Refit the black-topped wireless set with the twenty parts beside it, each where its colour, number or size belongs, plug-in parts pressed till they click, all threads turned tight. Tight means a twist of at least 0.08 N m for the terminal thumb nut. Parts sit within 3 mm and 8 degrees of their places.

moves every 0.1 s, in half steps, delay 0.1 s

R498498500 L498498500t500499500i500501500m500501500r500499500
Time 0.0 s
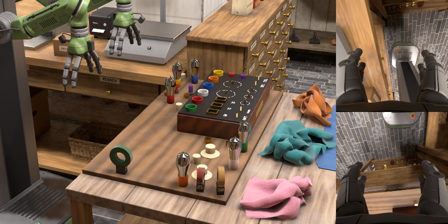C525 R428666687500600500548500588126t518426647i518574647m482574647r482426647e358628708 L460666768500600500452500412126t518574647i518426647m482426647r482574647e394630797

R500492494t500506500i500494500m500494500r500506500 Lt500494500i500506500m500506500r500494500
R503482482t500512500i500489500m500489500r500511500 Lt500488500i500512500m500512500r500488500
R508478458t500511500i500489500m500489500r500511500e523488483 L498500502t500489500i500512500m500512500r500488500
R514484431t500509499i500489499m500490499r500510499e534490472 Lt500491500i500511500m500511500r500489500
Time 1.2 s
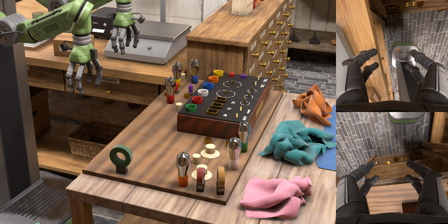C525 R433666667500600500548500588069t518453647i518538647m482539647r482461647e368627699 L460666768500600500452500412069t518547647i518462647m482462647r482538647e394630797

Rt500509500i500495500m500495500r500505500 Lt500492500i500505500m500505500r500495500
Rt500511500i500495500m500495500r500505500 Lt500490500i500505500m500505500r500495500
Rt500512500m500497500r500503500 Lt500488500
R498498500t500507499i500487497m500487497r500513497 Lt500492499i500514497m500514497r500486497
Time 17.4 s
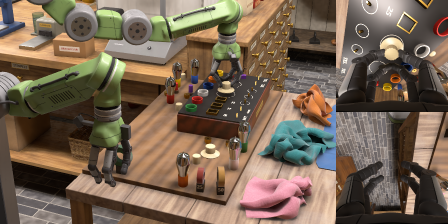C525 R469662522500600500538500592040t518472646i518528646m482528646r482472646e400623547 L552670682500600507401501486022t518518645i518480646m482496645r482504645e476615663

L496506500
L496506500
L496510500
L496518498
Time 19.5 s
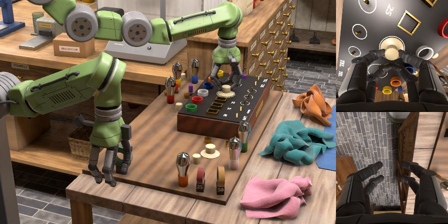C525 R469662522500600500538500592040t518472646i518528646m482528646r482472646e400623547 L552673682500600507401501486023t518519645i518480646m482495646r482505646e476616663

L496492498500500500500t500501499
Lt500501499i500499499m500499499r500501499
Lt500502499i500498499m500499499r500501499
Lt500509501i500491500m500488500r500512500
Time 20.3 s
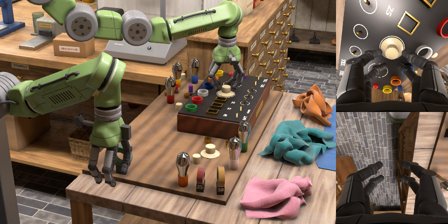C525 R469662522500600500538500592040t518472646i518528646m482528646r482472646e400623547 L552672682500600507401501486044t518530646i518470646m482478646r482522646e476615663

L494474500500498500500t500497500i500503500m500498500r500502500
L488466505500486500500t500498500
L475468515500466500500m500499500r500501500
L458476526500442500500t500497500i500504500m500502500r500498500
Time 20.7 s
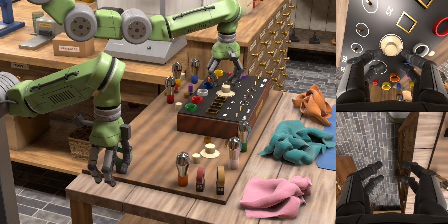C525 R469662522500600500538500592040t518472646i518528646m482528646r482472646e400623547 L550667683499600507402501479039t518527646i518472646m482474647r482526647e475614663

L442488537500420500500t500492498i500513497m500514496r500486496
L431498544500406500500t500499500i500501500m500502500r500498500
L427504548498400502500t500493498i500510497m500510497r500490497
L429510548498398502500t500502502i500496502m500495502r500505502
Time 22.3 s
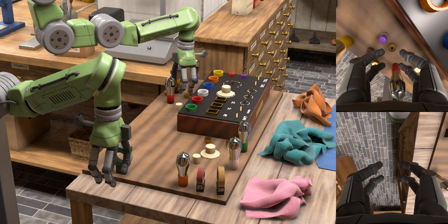C525 R469662522500600500538500592040t518472646i518528646m482528646r482472646e400623547 L516685707493600497540500408032t518524647i518476646m482477647r482523647e451621673

hold
hold
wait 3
L496502500
L496510500
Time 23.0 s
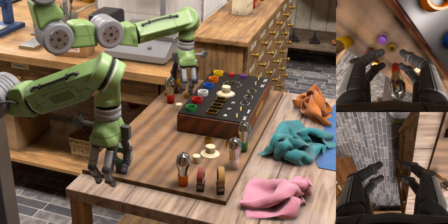C525 R469662522500600500538500592040t518472646i518528646m482528646r482472646e400623547 L516685707493600497539500408032t518524647i518476646m482477647r482523647e451621673

L498518500502500498500
L498520500
L498522498
L498518498
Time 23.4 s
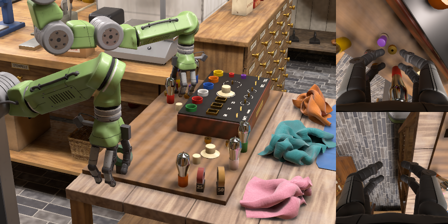C525 R469662522500600500538500592040t518472646i518528646m482528646r482472646e400623547 L516690707494600498539500408032t518524647i518476646m482477647r482523647e451623672

L498512500
L498508500t500497500i500502500m500503500r500497500
Lt500495500i500504500m500505500r500495500
Lt500495500i500504500m500505500r500495500
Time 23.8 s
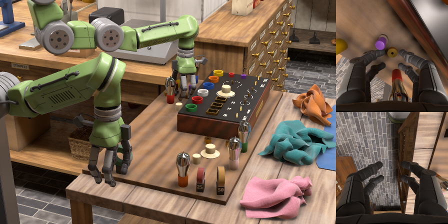C525 R469662522500600500538500592040t518472646i518528646m482528646r482472646e400623547 L516692707494600498539500408028t518521647i518478646m482479647r482521647e451624672

Lt500495500i500504500m500505500r500495500
Lt500495500i500504500m500505500r500495500
Lt500495500i500504500m500505500r500495500
Lt500495500i500504500m500505500r500495500
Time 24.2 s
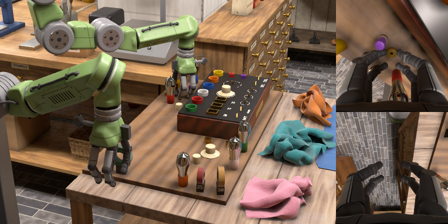C525 R469662522500600500538500592040t518472646i518528646m482528646r482472646e400623547 L516692707494600498539500408019t518516647i518481646m482484647r482516647e451624672

Lt500501500i500499500m500505500r500495500
Lt500501500m500505500r500495500
Lm500506500r500494500
Lm500506500r500494500
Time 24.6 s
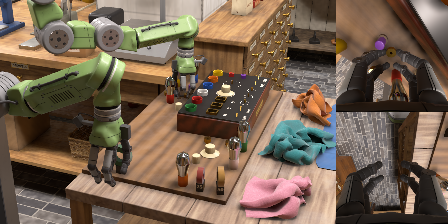C525 R469662522500600500538500592040t518472646i518528646m482528646r482472646e400623547 L516692707494600498539500408020t518516647i518481647m482489647r482511647e451624672

Lm500506500r500494500
Lt500495498i500506498m500505497r500495497
Lt500497499i500502500m500503499r500497499
Lt500499500i500501500m500502499r500498499
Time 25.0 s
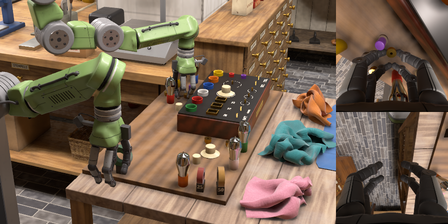C525 R469662522500600500538500592040t518472646i518528646m482528646r482472646e400623547 L516692707494600498539500408018t518515646i518481646m482493647r482507647e451624672

Lt500496498i500506498m500508497r500492497
Lt500492497i500512496m500513494r500487494
Lt500489496i500515494m500517492r500483492
L496494498t500490496
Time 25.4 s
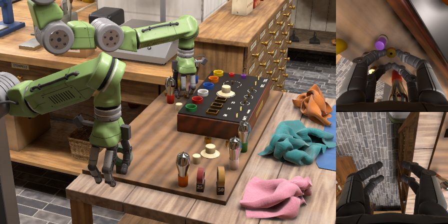C525 R469662522500600500538500592040t518472646i518528646m482528646r482472646e400623547 L516692707494600498539500408016t518514646i518482646m482494647r482506647e451624672

L496478498
L498456496
L503430488500502500500
L507412476500504500500
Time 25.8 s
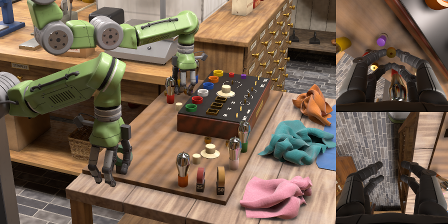C525 R469662522500600500538500592040t518472646i518528646m482528646r482472646e400623547 L516684706494600498539500408015t518514646i518482646m482495646r482505646e451620672

L516410459500508502500
L525420441500512502500
L537438418500518500500
L546458399498520500500e530476464
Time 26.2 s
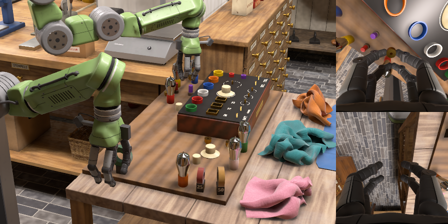C525 R469662522500600500538500592040t518472646i518528646m482528646r482472646e400623547 L522668695494600499531501405015t518514646i518482646m482495646r482505646e454612667

L553474385498522502500e539482458
L555486379500524500500e543484454
Re502498500 L555490377500524500500e545492453
L555492377498524500500
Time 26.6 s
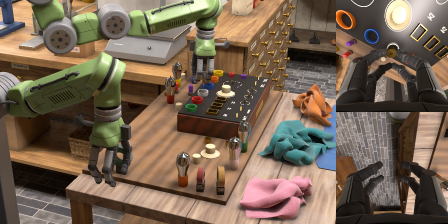C525 R469662522500600500538500592040t518472646i518528646m482528646r482472646e400623547 L534665671493600500515501401015t518514646i518482646m482495646r482505646e462609658

L555494379498524498500
L555496381500524498500
L551500387500522498500
L548502397498520498500
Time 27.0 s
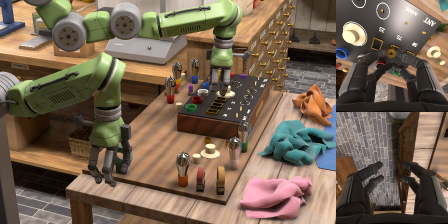C525 R469662522500600500538500592040t518472646i518528646m482528646r482472646e400623547 L545664646493600501498501400015t518514646i518482646m482495646r482505647e472605647

L537510418498518498500
L528514440498512498500
L514520467500506498500
L505522486
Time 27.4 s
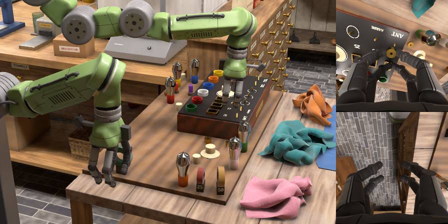C525 R469663521500600500538500592040t518472646i518528646m482528646r482472646e400623547 L552667633493600501489500401015t518514646i518482646m482495646r482505647e478602641

L498516498
hold
hold
hold
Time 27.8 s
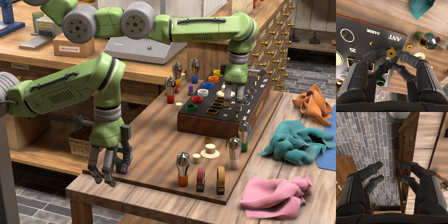C525 R469662521500600500538500592040t518472646i518528646m482528646r482472646e400623547 L552670632494600501489501401015t518514646i518482646m482495646r482505647e479603640

hold
hold
L496498502
hold
hold
L496498500500502500500
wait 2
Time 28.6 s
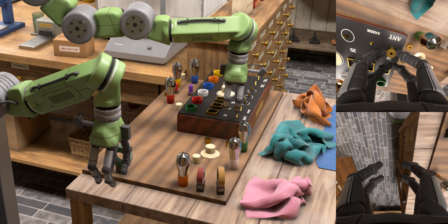C525 R469662521500600500538500592040t518472646i518528646m482528646r482472646e400623547 L552670632493600501488501401015t518514646i518482646m482495646r482505647e479603640

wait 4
L496500498
L496504498e504506498
Re504500498 L496506498e504514498
L498506500
L498506500
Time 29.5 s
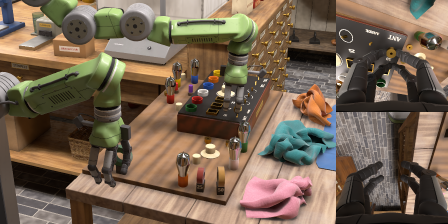C525 R469663521500600500538500592040t518472646i518528646m482528646r482472646e400623547 L552671632493600501488501401015t518514646i518482646m482495646r482505647e479605640

L496508500
L496512500
L496514500500504500500
L498510504500528500500
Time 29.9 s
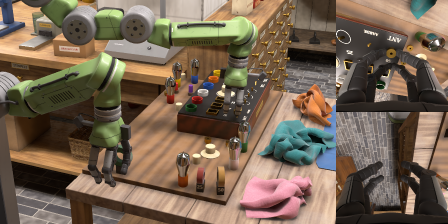C525 R469662521500600500538500592040t518472646i518528646m482528646r482472646e400623547 L552673632493600501488501401015t518514646i518482646m482495646r482505647e480606640

L498504508500556500500
L499502512500586500500
L503502514500606500500
L507502514500618500500
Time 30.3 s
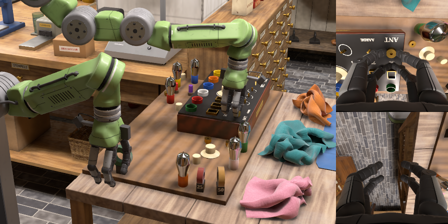C525 R469662521500600500538500592040t518472646i518528646m482528646r482472646e400623547 L553674634495600504445501416015t518514646i518482646m482495646r482505647e479609640

L509502513500620500500
L510502509500620500500
L512502507502618500500
L514502503502618500500
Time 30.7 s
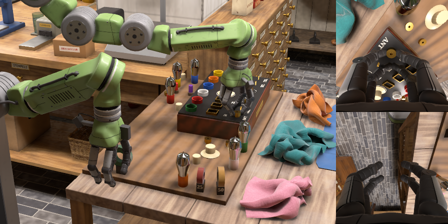C525 R469662521500600500538500592040t518472646i518528646m482528646r482472646e400623547 L555674636499600506403501475015t518514646i518482646m482495646r482505647e479612641

L512500499500618500500
L512500495500620500500
L510502493500620500500
L509500488502618498500
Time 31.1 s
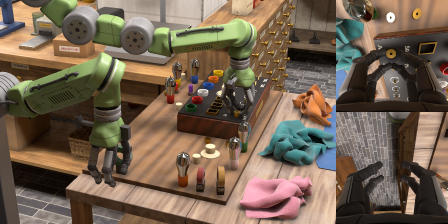C525 R469662521500600500538500592040t518472646i518528646m482528646r482472646e400623547 L559674635505600505423501564015t518514646i518482646m482495646r482505647e479615641

L507500486500618498500
L503500484500618500500
L501500484500618500500
L497500484502618500500
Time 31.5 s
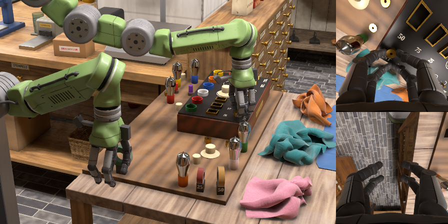C525 R469662521500600500538500592040t518472646i518528646m482528646r482472646e400623547 L561674632507600500497501600015t518513646i518482646m482495646r482505647e480616641

L493500484500620498500
L489500485500620498500
L487500487500618500500
L485500489502618500500
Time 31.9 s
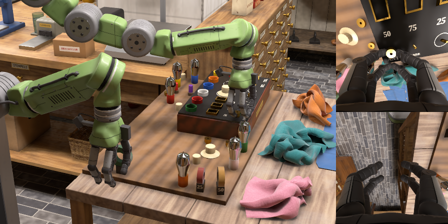C525 R469662521500600500538500592040t518472646i518528646m482528646r482472646e400623547 L560674629505600495573500569015t518513646i518482646m482495646r482505647e480617641

L482500493500618500500
L480500497500618500500
L480500499500616500500
L482500501500600500500
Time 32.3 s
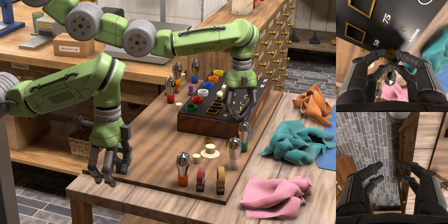C525 R469662521500600500538500592040t518472646i518528646m482528646r482472646e400623547 L557674627499600493600500492015t518513646i518482646m482495646r482505647e480617640

L486500503500578500500
L490500503500546500500
hold
hold
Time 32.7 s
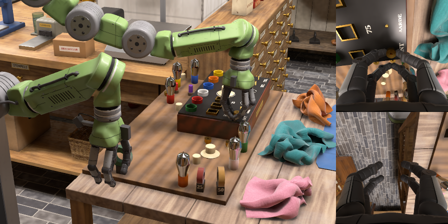C525 R469662521500600500538500592040t518472646i518528646m482528646r482472646e400623547 L555674628496600494586500448015t518513646i518482646m482495646r482505647e480618640

hold
Lt500496499i500507498m500508497r500492497
Lt500501500i500501500m500501500r500499500
Li500499500m500499500r500501500
Lt500501500i500498500m500499500r500501500
Lt500502500i500498500m500498499r500502499
Lt500502500i500497500m500498499r500502499
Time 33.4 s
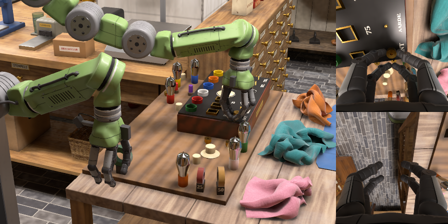C525 R469662521500600500538500592040t518472646i518528646m482528646r482472646e400623547 L555675628496600495585500447019t518516646i518480646m482493647r482507647e480618640

Lt500509500i500491501m500488500r500512500
Lt500508500m500485500r500515500
Lt500504500i500495500m500487500r500513500
Li500499500
